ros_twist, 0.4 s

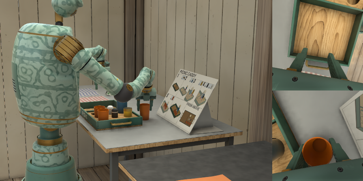R 526 19 63, 9 34 -94, 97 -24 0, 57. L 361 292 145, -1 -20 -98, -100 2 1, 50. Base. Camera -281 -1869 556, 37 91 -19, 93 -37 0

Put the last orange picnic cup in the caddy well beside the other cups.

right_twist: {linear: {x: -0.010, y: -0.019, z: 0.119}, angular: {x: 0.00, y: 0.00, z: 0.00}}
right_gripper: {position: 0.055}
left_twist: {linear: {x: 0.000, y: 0.000, z: 0.000}, angular: {x: 0.00, y: 0.00, z: 0.00}}
left_gripper: {position: 0.050}
cmd_vel: {linear: {x: 0.000, y: 0.000}, angular: {z: 0.000}}
